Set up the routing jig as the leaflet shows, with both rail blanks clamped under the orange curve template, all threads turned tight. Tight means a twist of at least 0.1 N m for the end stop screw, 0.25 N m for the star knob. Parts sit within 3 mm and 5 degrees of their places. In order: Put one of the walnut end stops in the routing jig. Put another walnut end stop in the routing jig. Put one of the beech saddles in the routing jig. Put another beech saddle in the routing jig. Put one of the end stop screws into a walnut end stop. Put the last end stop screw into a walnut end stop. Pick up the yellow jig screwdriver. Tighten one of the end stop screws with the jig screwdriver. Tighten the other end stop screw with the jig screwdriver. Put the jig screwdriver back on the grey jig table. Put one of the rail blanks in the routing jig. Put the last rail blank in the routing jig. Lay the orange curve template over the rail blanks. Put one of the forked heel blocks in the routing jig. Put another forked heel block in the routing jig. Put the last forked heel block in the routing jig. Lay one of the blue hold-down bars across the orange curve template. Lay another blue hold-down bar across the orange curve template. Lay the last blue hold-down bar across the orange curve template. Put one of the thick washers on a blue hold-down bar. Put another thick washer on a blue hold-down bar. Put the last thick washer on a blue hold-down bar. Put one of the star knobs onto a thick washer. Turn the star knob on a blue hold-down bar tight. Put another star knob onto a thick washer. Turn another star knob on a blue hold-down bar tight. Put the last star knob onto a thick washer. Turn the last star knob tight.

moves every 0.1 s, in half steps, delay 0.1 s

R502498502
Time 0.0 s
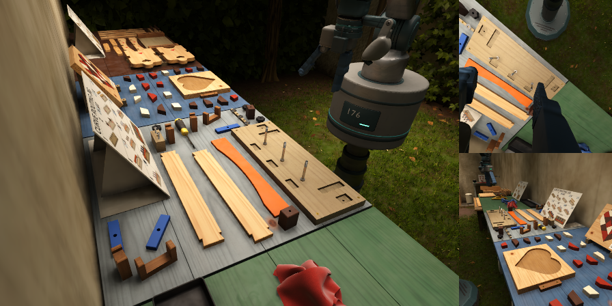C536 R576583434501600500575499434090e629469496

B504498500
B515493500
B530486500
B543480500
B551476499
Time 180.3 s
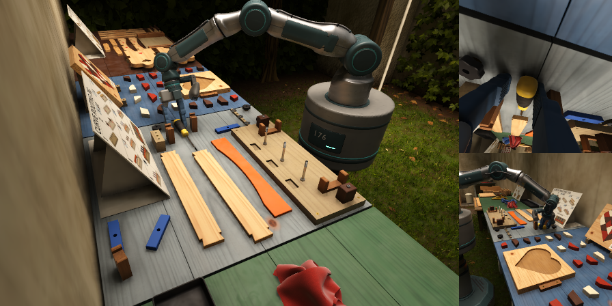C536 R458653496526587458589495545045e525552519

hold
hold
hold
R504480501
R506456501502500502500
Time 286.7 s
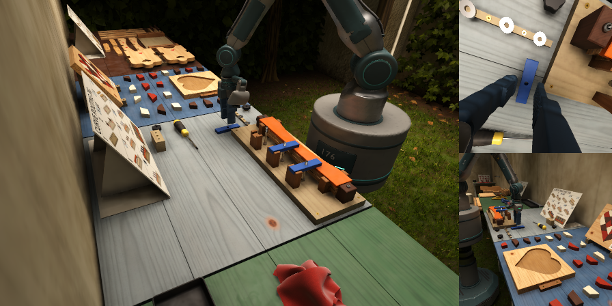C536 R506645494505600492548490413034e557503491

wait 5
R500506498
R496514497498498500500
R496522497
R498522500
R500526500
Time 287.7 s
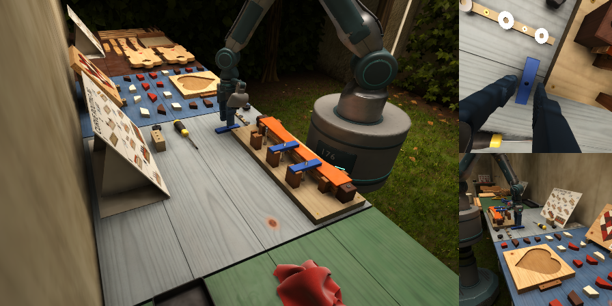C536 R505647493506599491549489414034e554505491

R500530500
R500528502500498502500
R502518502
R502506502
hold
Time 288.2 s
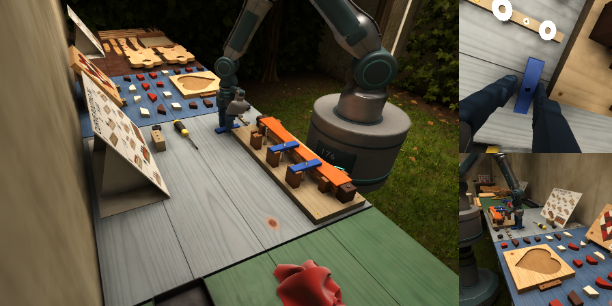C536 R505654494506599491550489414034e550509492

R502498500
R502498500500502500466
hold
R502498500500500500500
hold
hold
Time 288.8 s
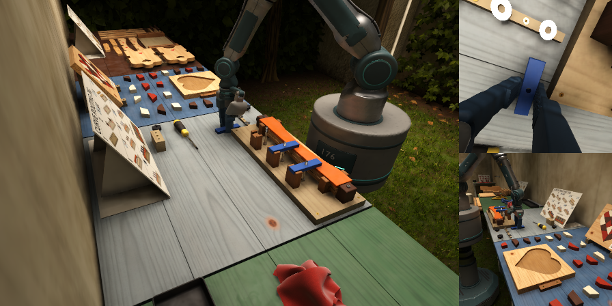C536 R504655494505599491549489414026e550509492

hold
R504482499
R507462497
R514436490
R524418480500502500500
R540408463
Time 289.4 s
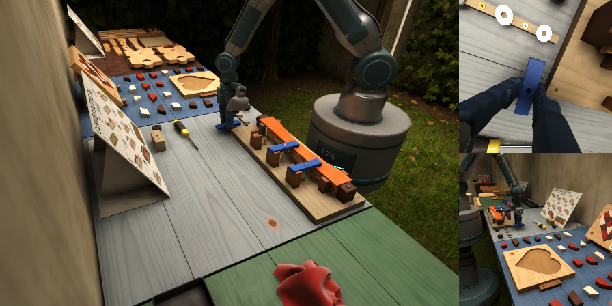C536 R505649493505599491550489414025e554505491

R554408449500502500500
R563424445500502500500
R561442446500504498500
R549462456
R537474466
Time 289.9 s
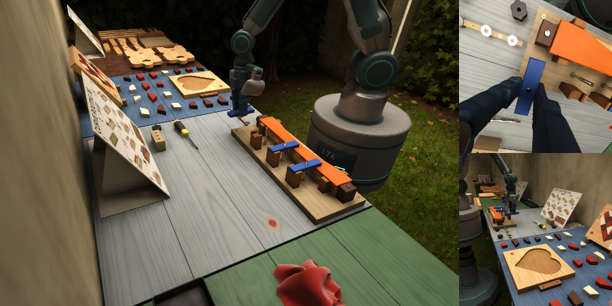C536 R518629481504600492548491412025e574490483

R532482471
R534482470498502500500
R549476456500504500500
R564476443
R571490436500502500500
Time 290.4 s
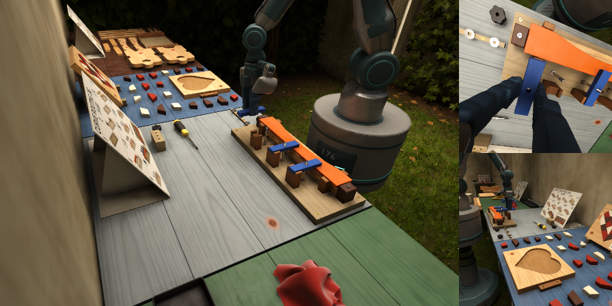C536 R527624472505600491546490412025e584486480

R566508441498502500500
R544524461
R522528482498502500500
R507520495
hold
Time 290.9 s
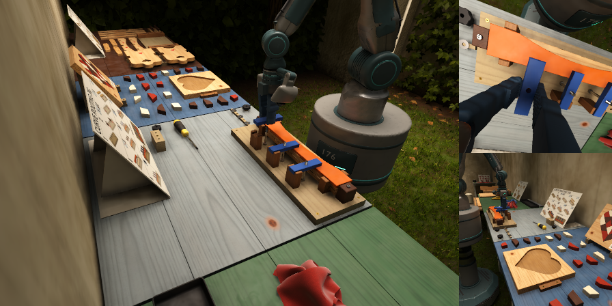C536 R539626461505600492544491411025e589484475

R504498501500500500500
hold
hold
R502502500
R500506500
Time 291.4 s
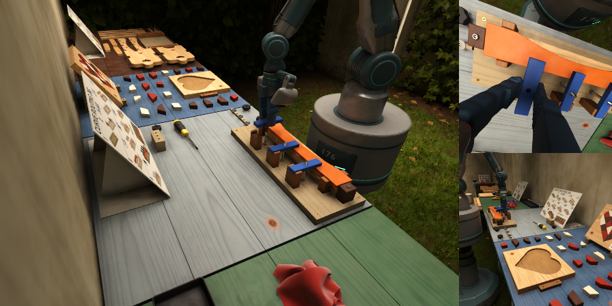C536 R539628460505600491544490411025e588484475

R500508500
R500508500
R502510500500498500500
R502510500
R502510500
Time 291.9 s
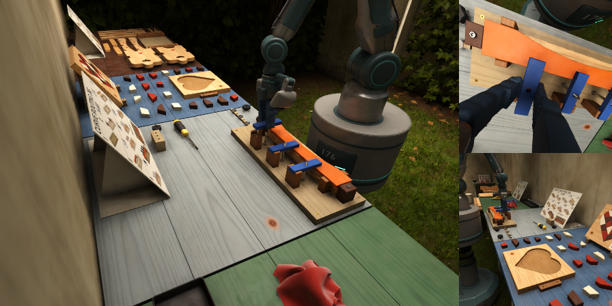C536 R539630460505600492544490411025e586485474

R502510500
R502510500
R502510500
R502510500
R502510500
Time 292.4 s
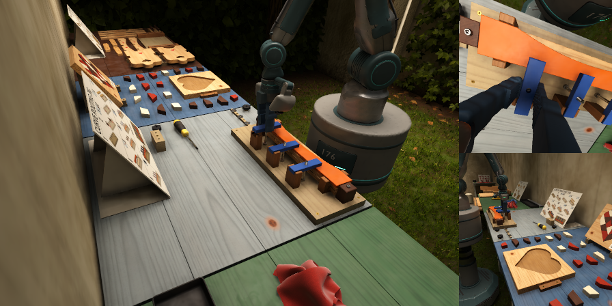C536 R539633460505600492545490411025e582487474

R502510500
R502510500
R504510501
R504508501
R502504500498500502500
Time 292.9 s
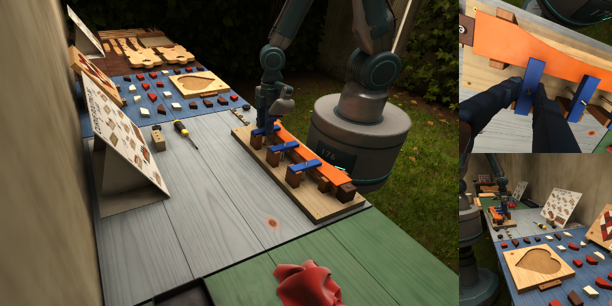C536 R539636461505600492545490411025e579488473

hold
R502500500
hold
hold
R502498500
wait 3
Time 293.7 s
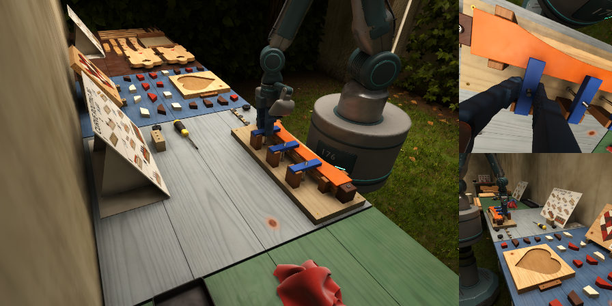C536 R539637461505599491545489411025e578488474

R502498500500500500510
R502498500500500500509
hold
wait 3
R504478499
R504454499502498500500
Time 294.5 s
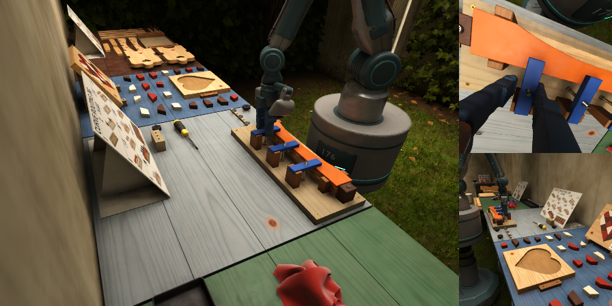C536 R539637461505599491545489411034e578488474

R501424504502490502500
R495414515502480502500
R483438535499460504500
R477476549501446504500
R477504545502450502500
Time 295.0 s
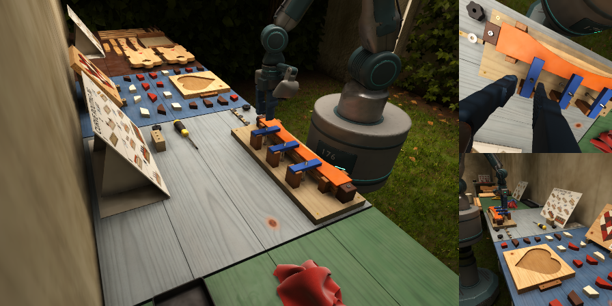C536 R537622463504600492557491418034e593483477

R484510532502464502500
R488512532502466502500
R486516542503458505497
R477524567503442505497
R473530591503430505500
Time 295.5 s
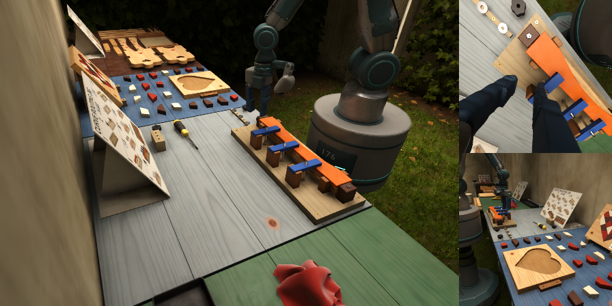C536 R532624473504600494584493446034e587484479

R472530607504428503500
R476526605504434503500
R482518586504450503500
R490512565504464503500
R493508548504474503500
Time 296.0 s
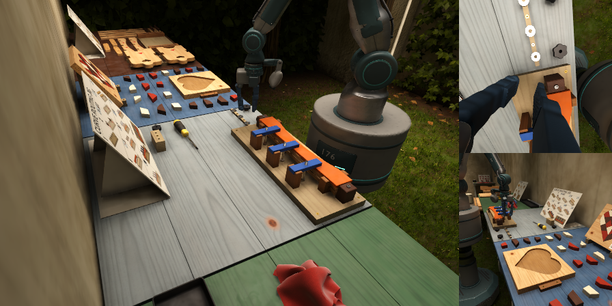C536 R526632497504600497600496499031e577489489

R494508544504478503500
R491514557504472501500
R488522575504462501500
R486534585502458500500
R487542581502460500500
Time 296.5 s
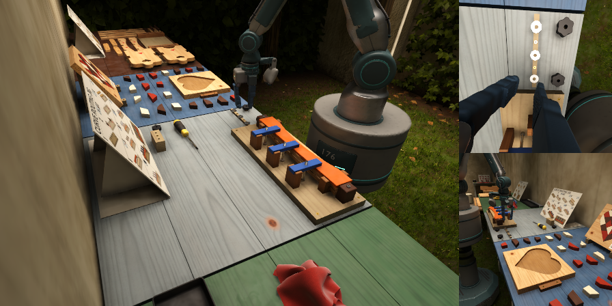C536 R523636511503600500597497525031e572493496

R491544557502472500500
R496536530504484503500
R500520510
hold
hold
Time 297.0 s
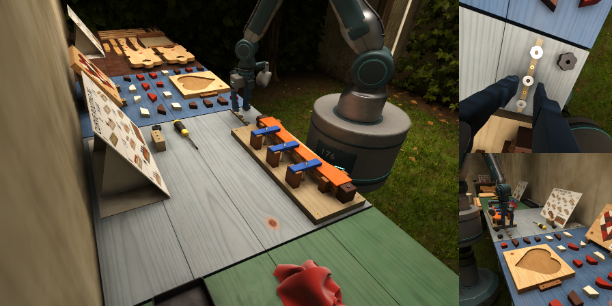C536 R521645523502600501589497545031e565499504

R502498500500500500500
hold
hold
R500512498
R498526498
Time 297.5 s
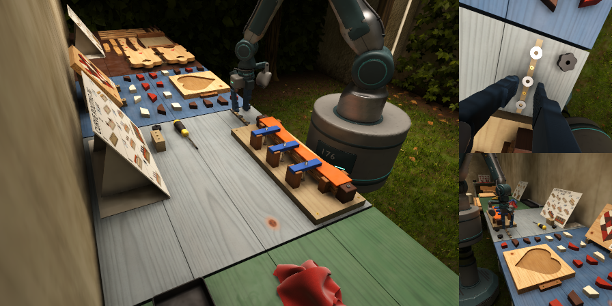C536 R520645524502600501589497545031e565499504

R498538500
R500536500
R500528500500500502500
R500520498
R500512498
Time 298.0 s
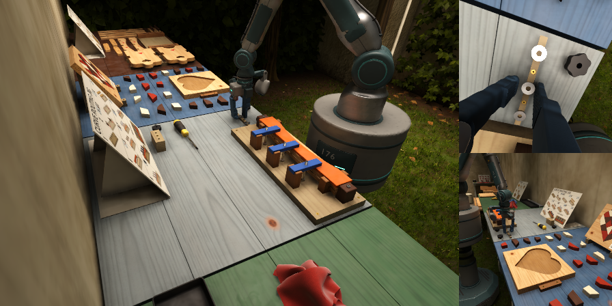C536 R520654523502600501589497545031e559504506

R502508498
R502502500
R502502500500500500488
hold
hold
hold
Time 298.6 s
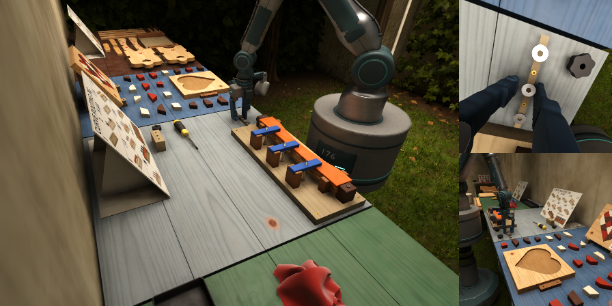C536 R519655523502600501589498545031e558506507

hold
hold
R502502500500500500495
hold
hold
R502484498
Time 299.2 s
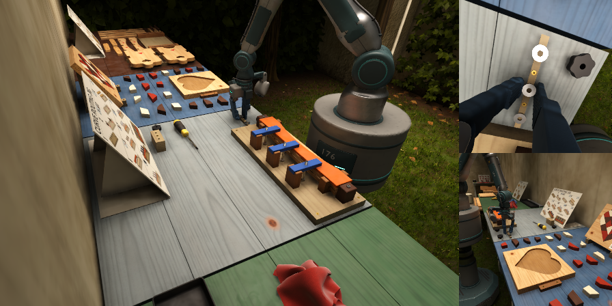C536 R519655523503600501589497545023e558506507

R505464495
R510434478
R518414459
R527408432
R535416411500498500500
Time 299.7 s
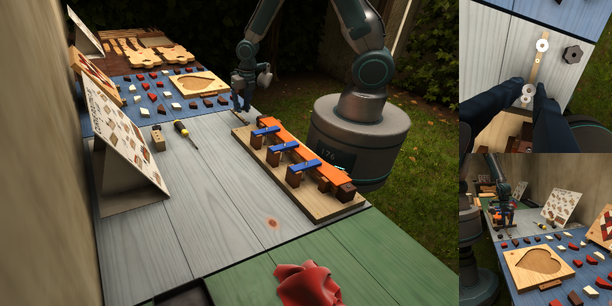C536 R521642518502600502589498545023e566498501

R539434401
R538450405
R530468426
R523480445
R519486455
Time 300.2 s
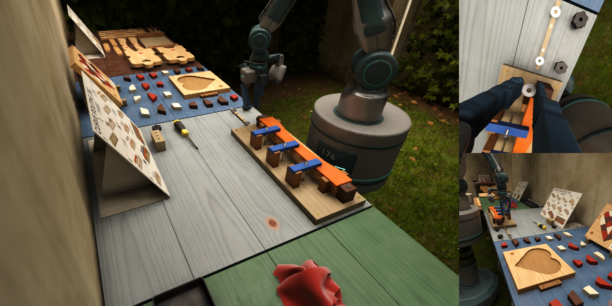C536 R529629497502600503589497546023e582487487

R522484449498498500500
R530478428
R536472407
R540472398498498500500
R537476403
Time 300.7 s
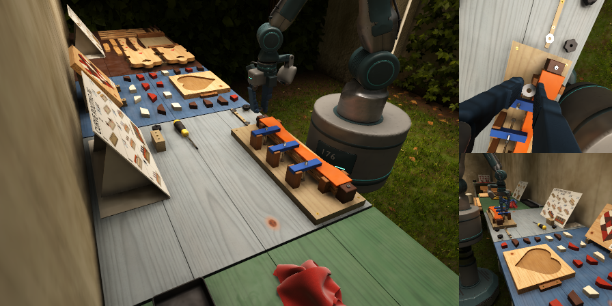C536 R535624479502600502589497546023e590484480

R530486426
R521496453
R510500478498500498500
hold
R502498498
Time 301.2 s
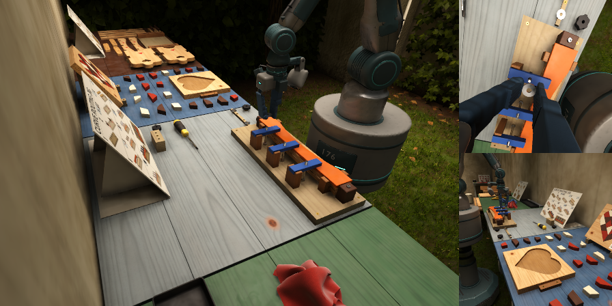C536 R540622465502600502588497547023e596482475

hold
hold
R502512500
R502528500500498502500
R502538498
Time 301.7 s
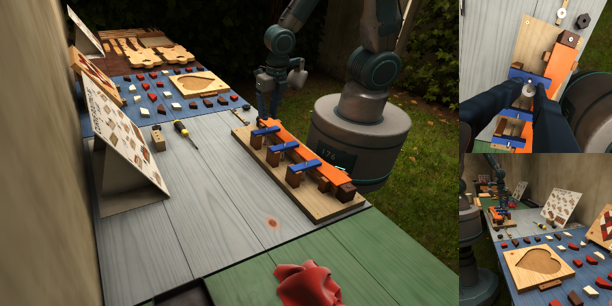C536 R541624465503600502588497547023e595482475

R502536498498498502500
R502532500
R502528500
R502522500
R502516498
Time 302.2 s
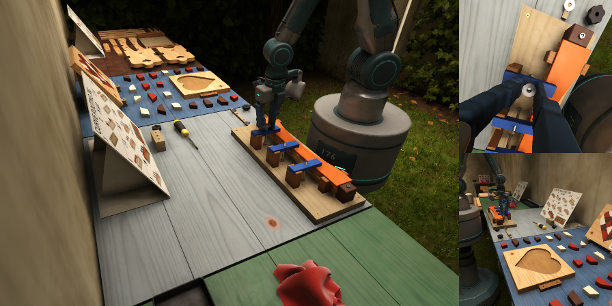C536 R540633465502600501588498548023e586485474

R502508500
hold
hold
R502498500
hold
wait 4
